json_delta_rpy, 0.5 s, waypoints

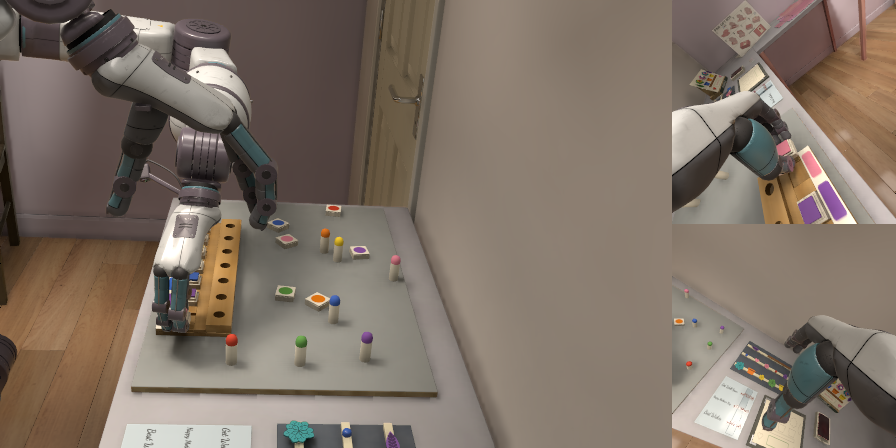R 616 -560 389, 0 0 -100, 100 0 0, 119, tips 21 -14 152, 30 130 154, 6 130 155. L 567 -263 61, 1 -1 -100, 11 99 -1, 28, tips 22 -34 153, 33 -83 154, 9 -82 154. Base. Camera 691 -1272 722, 10 89 -44, 99 -7 8

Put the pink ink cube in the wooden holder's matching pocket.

{"right": {"position": {"x": 0.2, "y": -0.2, "z": 0.2}, "rotation": {"roll": -0.1, "pitch": 0.1, "yaw": 0.0}, "thumb": {"thumb_x": 0.0, "thumb_y": 0.1, "thumb_z": 0.0}}, "left": {"position": {"x": 3.9, "y": 35.9, "z": -6.1}, "rotation": {"roll": 0.3, "pitch": 0.5, "yaw": 6.0}, "grip": 0.11, "thumb": {"thumb_x": 0.6, "thumb_y": -10.8, "thumb_z": -2.3}, "index": {"index_x": -0.4, "index_y": 4.4, "index_z": -1.0}, "middle": {"middle_x": -0.5, "middle_y": 6.3, "middle_z": -2.0}}, "base": {"forward": 0.0, "left": -0.1, "turn_left": 0.0}}
